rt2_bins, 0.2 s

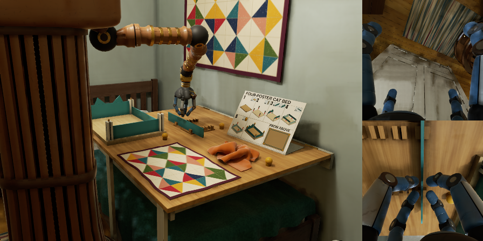R 513 -712 109, 7 3 -100, 42 91 6, 28, tips 0 -24 178, 24 0 179, 0 24 179, -24 0 179. L 664 327 40, 0 0 -100, 0 -100 0, 195, tips 0 110 179, 110 0 179, 0 -110 179, -110 0 179. Base. Camera -1393 -290 645, 94 -20 -29, -20 -98 2

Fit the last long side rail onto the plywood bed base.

0 124 125 124 128 128 128 218 128 128 128 128 128 128 128 128 128 128 128 128 128 128 128 128 128 128 0 128 128 128 128 128 128 128 128 128 128 128 128 128 128 128
